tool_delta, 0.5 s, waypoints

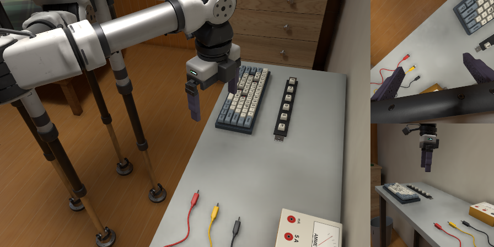R 24 452 535, -1 100 0, 72 1 69, 110. Base. Camera 662, -6 69 72, 100 9 0

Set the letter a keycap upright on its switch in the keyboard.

R513708532498500502500 B500500500
